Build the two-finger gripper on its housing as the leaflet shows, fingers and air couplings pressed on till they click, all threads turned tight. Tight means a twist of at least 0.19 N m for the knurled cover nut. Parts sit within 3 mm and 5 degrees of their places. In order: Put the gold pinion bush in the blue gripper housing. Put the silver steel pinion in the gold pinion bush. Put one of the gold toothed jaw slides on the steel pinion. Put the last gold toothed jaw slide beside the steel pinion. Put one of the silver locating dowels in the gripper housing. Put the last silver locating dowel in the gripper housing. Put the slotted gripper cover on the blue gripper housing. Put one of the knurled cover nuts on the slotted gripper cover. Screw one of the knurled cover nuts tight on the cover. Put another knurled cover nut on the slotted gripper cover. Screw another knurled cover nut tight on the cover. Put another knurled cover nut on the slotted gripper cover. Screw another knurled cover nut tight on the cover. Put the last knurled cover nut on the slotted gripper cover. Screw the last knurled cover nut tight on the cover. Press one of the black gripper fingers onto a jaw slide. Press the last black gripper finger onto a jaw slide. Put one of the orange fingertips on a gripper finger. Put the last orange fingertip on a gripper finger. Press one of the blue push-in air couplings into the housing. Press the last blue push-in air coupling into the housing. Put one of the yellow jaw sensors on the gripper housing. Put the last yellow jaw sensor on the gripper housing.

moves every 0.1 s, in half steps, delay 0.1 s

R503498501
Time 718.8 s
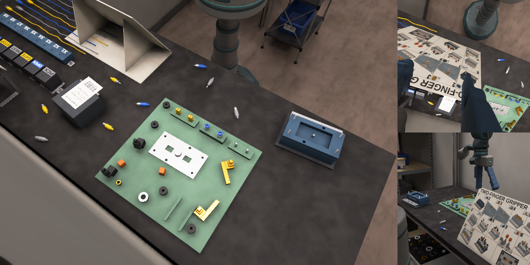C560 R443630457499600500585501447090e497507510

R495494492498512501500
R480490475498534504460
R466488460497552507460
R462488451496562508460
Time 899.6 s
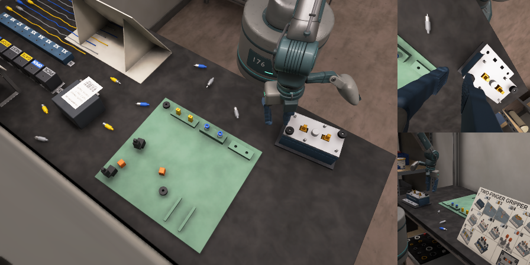C560 R557674362514599498599486498032e568542427

R385514549500472502500
R382516549500472504500
R384514549502472504500
R383514547502472504500
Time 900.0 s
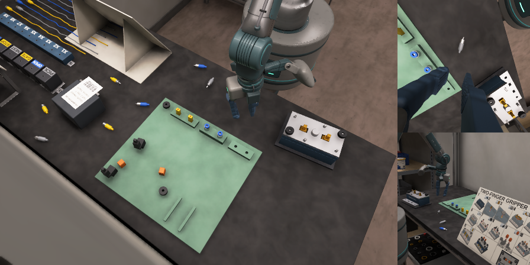C560 R533677372513599500598487517032e557543429

R384516548502472502500
R382516548502472502500
R385516549501472502500
R385514549501472502500
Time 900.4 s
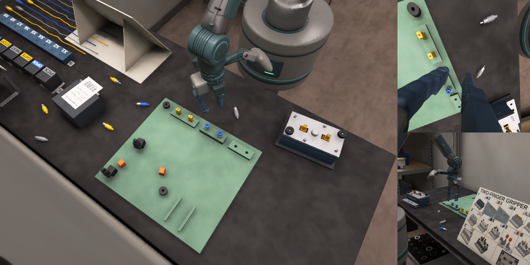C560 R509680382512599504592487536032e545547430

R385516548501472503500
R383518547501472503500
R387522546503472504500
R401530540503476504500
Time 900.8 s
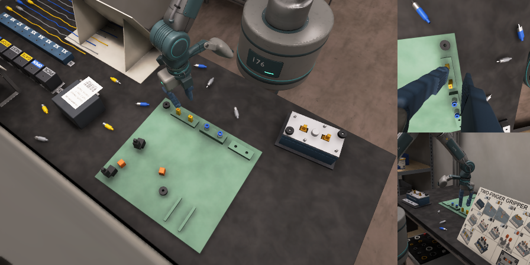C560 R486684391512599506583487554032e532552432

R419538533501478503500
R451544520501484503500
R479542509502490501500
R497528500
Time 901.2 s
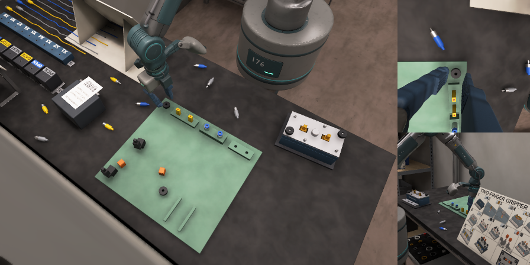C560 R471692397510599508575487565032e521560432

R500510500500500503500
hold
R504496501
hold
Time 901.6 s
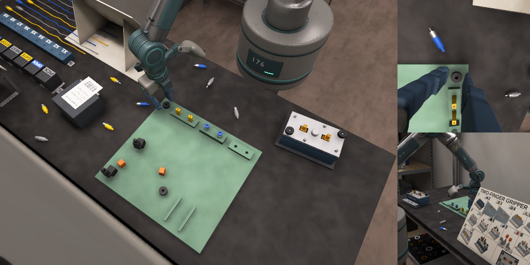C560 R471694397510599509575487565032e519563431

R508502499
R512508497
R511518496498498499500
R506524499
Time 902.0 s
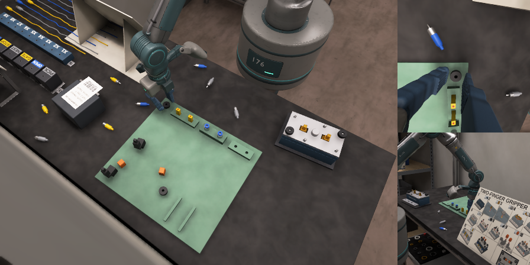C560 R472696397510599509575487565032e520563430

R500520500500500500500
R498510499
R500502497
hold
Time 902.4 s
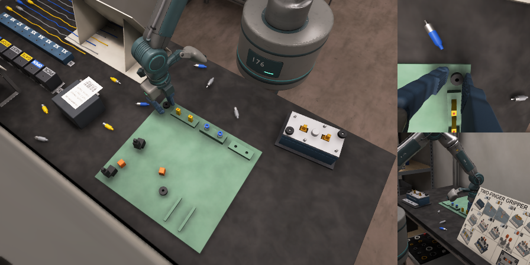C560 R472699396510599509574487566032e518565429

hold
R503498500500500500468
hold
hold
hold
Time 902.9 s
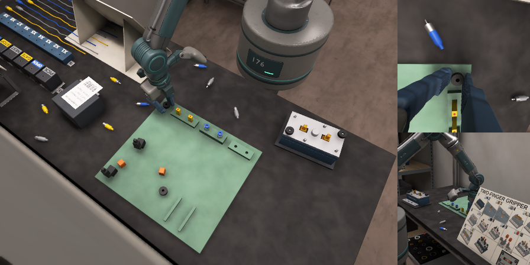C560 R472700396510599509574487566024e518566428

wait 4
R506496499
hold
hold
hold
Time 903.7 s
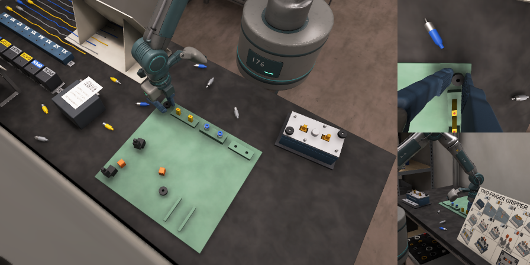C560 R472700396510599509574487566023e518565428

R502478501
R506458499
R523436493499494502500
R548428484500490500500
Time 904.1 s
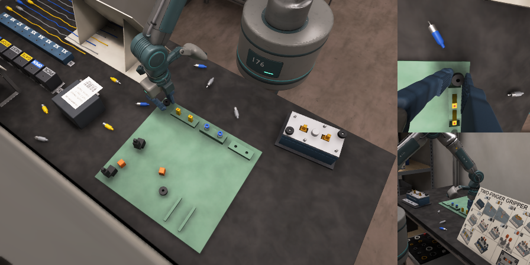C560 R473694396510599509574487566023e519563430

R579430469500486500500
R605444458500484500500
R619460454500484500500
R625472453501484499500
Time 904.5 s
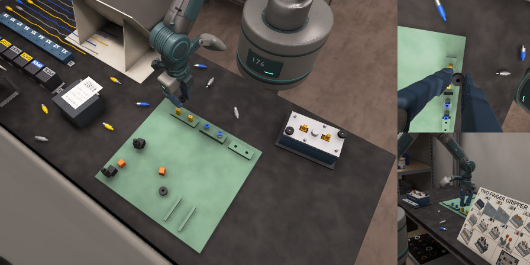C560 R489682389508599509567488573023e532553431

R625480453500482497500
R625482452499482499500
R625484452499484498500
R627486450500484497500
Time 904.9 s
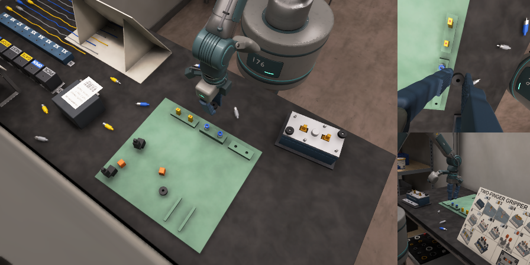C560 R514678379506599510558488581023e547547428

R626486451500484497500
R626488452499482498500
R625486453499482498500
R626486452499484498500
